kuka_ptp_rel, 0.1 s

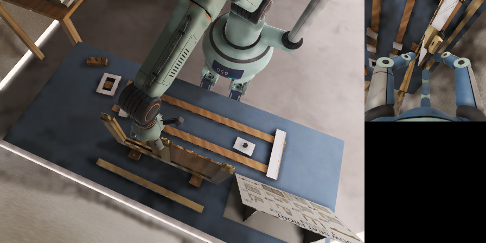R joints 15 35 80 2 61 -14, 548 -143 314, -3 0 -100, 100 -2 -3, 42, tips 0 -31 146, 24 14 146, -23 15 146. Torso joints 301. Base. Camera 740 23 1026, -36 -12 -92, -38 92 3

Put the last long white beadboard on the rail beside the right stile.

PTP_REL {A1 -0.02, A2 -1.43, A3 -1.60, A4 -0.04, A5 3.03, A6 0.11}
GRIP(71.2)
SET_thumb({thumb_x 0.0, thumb_y 1.7, thumb_z 0.4})
SET_index({index_x -1.2, index_y -1.2, index_z 0.2})
